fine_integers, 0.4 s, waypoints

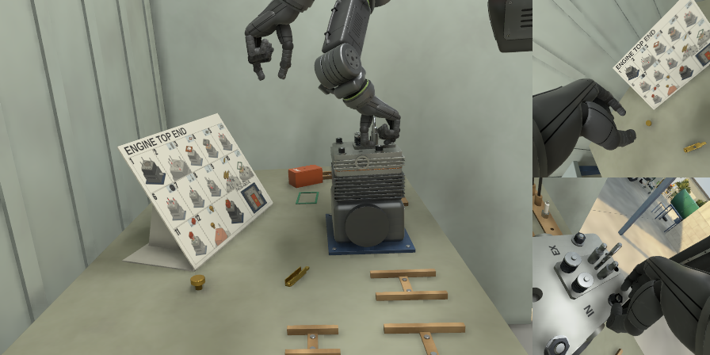R 326 34 955, 0 0 -100, -72 -70 0, 12, tips 14 22 91, 14 57 92, 5 36 62, -9 34 55, -18 33 50. L 453 270 1136, 0 0 -100, -100 0 0, 14, tips 12 -21 104, 13 -59 106, 5 -37 62, -8 -33 55, -18 -33 50. Base. Camera 113 1000 1184, 43 -86 -27, -90 -43 -8
32575,3391,95485,-28924,12243,38,1183,1406,2200,9081,1427,5657,9191,518,3630,6183,-867,3413,5521,-1764,3310,4980,45323,26994,113569,-22211,22171,-1,1412,1227,-2103,10410,1311,-5875,10563,516,-3675,6240,-814,-3345,5547,-1824,-3307,4958,0,0,0

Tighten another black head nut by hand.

32598,3423,94826,-28925,12228,12,1098,1410,2349,9082,1425,5506,9190,517,3634,6197,-871,3414,5528,-1819,3320,4913,45326,27014,113570,-22211,22172,-2,1438,1221,-2112,10411,1235,-5852,10544,511,-3679,6262,-816,-3338,5547,-1814,-3309,4904,2,-2,-3
